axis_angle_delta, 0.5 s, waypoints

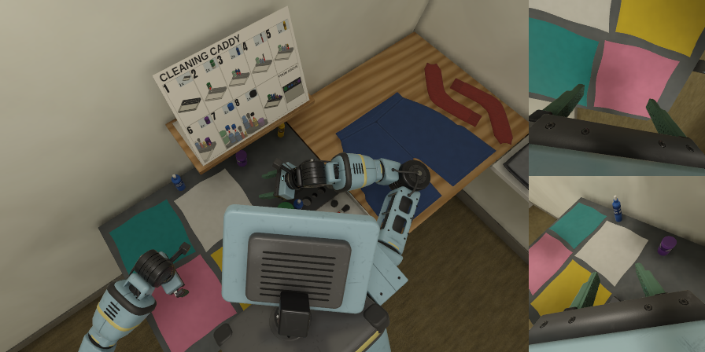R 502 -199 213, 50 50 -71, 71 -70 0, 64. L 435 201 184, 0 0 -100, -100 0 0, 110. Base. Camera 185 43 1210, 32 -24 -92, -60 -80 0

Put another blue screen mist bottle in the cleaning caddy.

right position: 0.1 0.0 0.0
left position: 0.0 0.0 0.0
base: 0.0 0.0 8.5
